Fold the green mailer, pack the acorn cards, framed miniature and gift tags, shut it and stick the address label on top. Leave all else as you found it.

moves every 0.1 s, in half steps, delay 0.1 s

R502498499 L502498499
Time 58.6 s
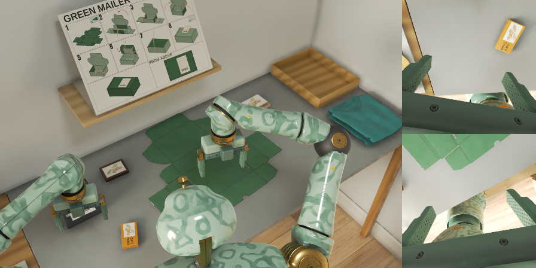C544 R512742458500600500596500529110e582704446 L416759425501600500596499529110e371725372

R500494497 L500494497
R502484496e500484493 L500484497e503476490
R501470494e501470487 L500470497e507456485
R501456494503500500500e500458483 L501456494503500500500e510446483
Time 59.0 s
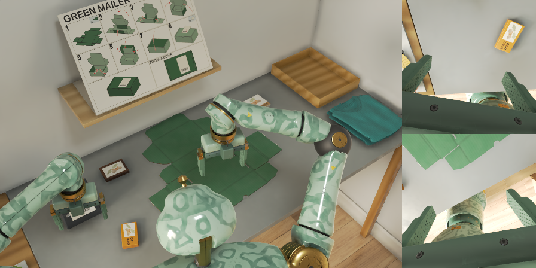C544 R513737457500600500596500529110e582700445 L416755424501600500596499529110e372720370

R501448494e499452481 L501448494e511444485
R500446497e497448480 L500446497e512440486
R502450499e497448480 L502448499e513440488
R502454499e497454482 L502454499e512446489
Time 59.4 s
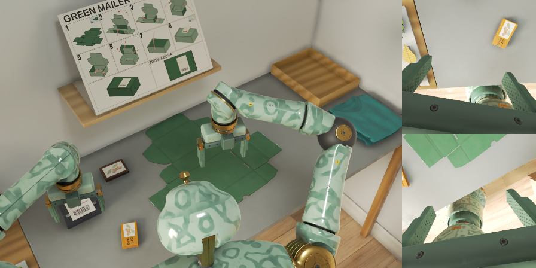C544 R513726457500600501596500529110e581690440 L416744424501600501596499529110e374708367

R499460498e497460485 L500462500e508454491
R500464500e498460487 L499464498e508458491
R500458500e498456484 L499458498e508454491
R499456498e497454485 L502456499e511450492
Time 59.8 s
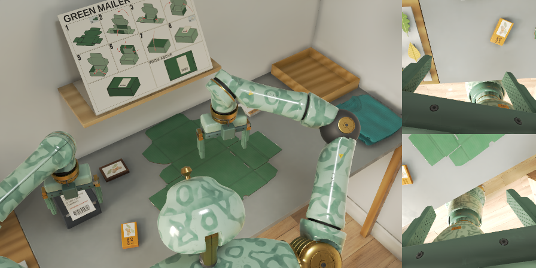C544 R513719457500600501596500529110e580680437 L416736424501600501596499529110e376698365

R499458498e497456485 L502458499e510450493
R500460500e497456485 L500460500e510452493
R501460502e497456485 L498460501e510452493
R500458500e497456485 L500458500e511452495
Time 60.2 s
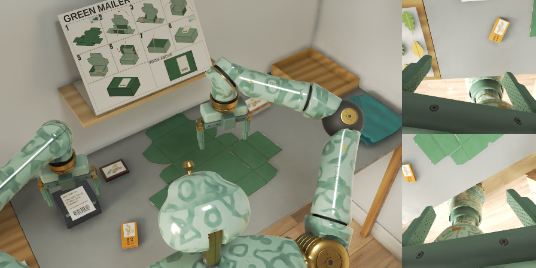C544 R513710457500600501596500529110e579671434 L416728424501600501596499529110e379687363

R500462500e496458488 L500460500e511454495
R498466501498500501500e496460491 L500466500498500501500e509456496
R500476503e497466492 L500478500e508462497
R500488503 L498490501e505476496
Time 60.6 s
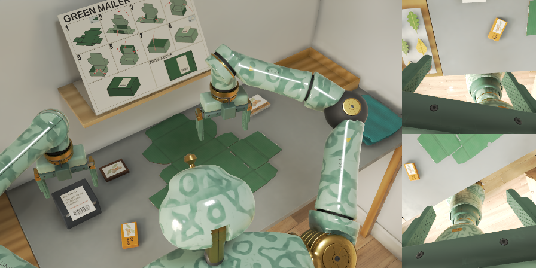C544 R512703458499600500596501529110e579662432 L416721424501600500596499529110e381678363

hold
R500500500
hold
hold
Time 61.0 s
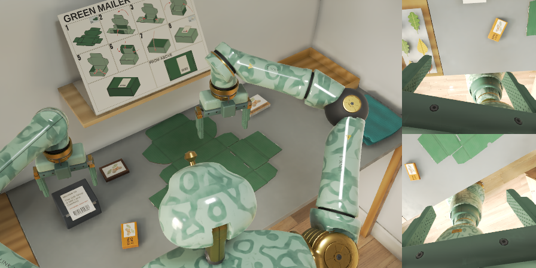C544 R512703458499600500596501529110e579662432 L416721425501600500596499529110e381677362

hold
L502498499 B501497501
R500498500 B503490505
B505482510
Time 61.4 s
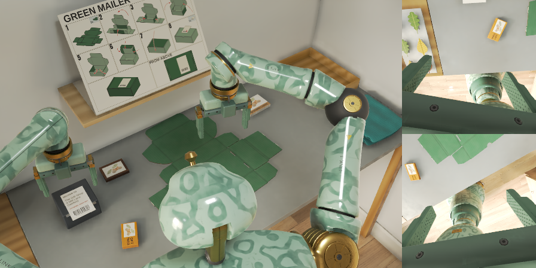C544 R513703459499600500596500529110e580662433 L416721425501600500596499529110e382677363

B508473514
B510464518
B513456522
B515450526
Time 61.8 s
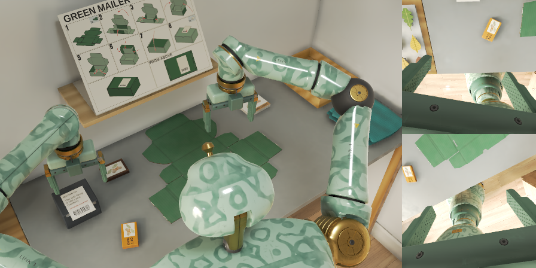C544 R519703467499600500594500534110e587662444 L424721428501600500594499534110e393677364

B517444529
B519439531
B520435533
B521433534
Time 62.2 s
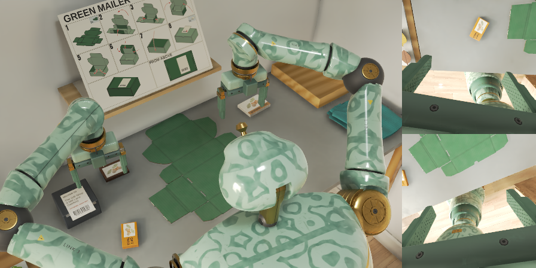C544 R530703485499600500590501544110e598662466 L440721436501600500590499544110e412677369

B521433534
B521432534
B520433535
B520435534
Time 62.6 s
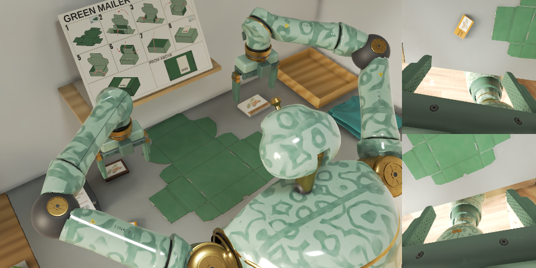C544 R538703500499600500586501551110e608662491 L452721445501600500586499551110e434677375

B519438531
B517443529
B515450526
B513457522
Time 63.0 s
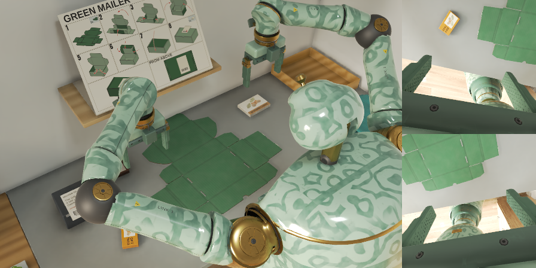C544 R544703517499600500581501559110e615662514 L464720454500600500581500559110e451677383

B511464518
B508472514
B506480510
B503489505
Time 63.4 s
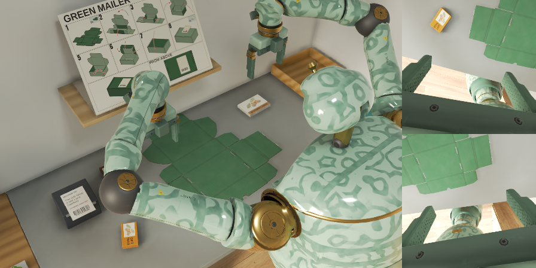C544 R547703526499600500578501562110e618662526 L469720459500600500578500562110e460677388

hold
hold
hold
hold
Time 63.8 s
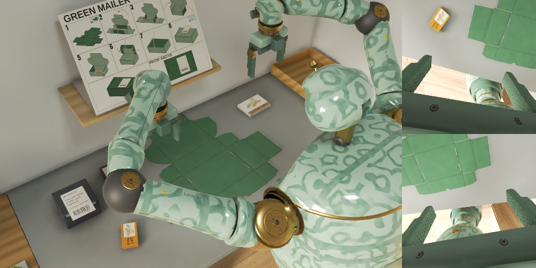C544 R547703526499600500578501562110e618662526 L469720459500600500578499562110e460677388

hold
L514526502502500499497
L528554507502500499493
L538576512502500499500
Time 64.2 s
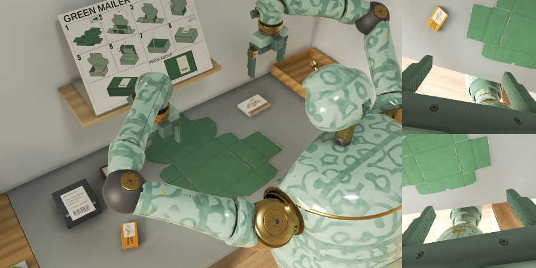C544 R547703526499600500578501562110e618662526 L472726460501600501578499563103e459679389

L547588513502500499496
L551598512503502498500
L552602514503502498496
L552602514
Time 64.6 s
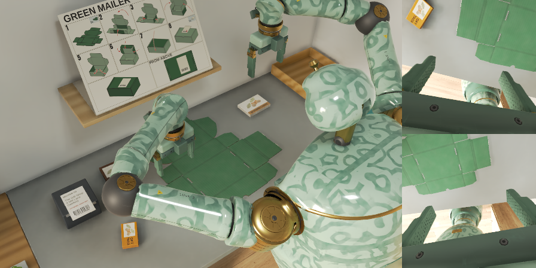C544 R547703526499600500578501562110e618662526 L482746463502600502578497562095e457688394

L552602514502500499496
L555604514503500498500
L555606514
L551600512503500498500
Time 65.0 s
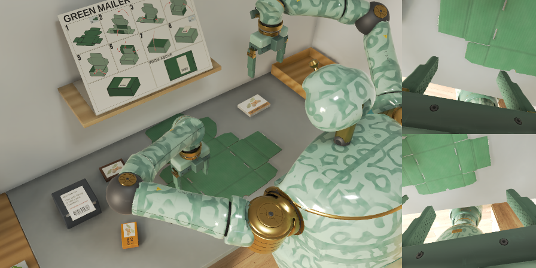C544 R547703526499600500578501562110e618662526 L495771467503600503578496562091e457699403

L548594512
L543584511503500498500
L534568510
L519540506502500499500
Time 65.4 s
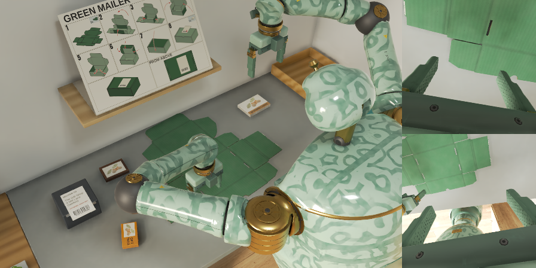C544 R547703526499600500578501562110e618662526 L502787469505600504578494562091e459710411

hold
hold
hold
hold
hold
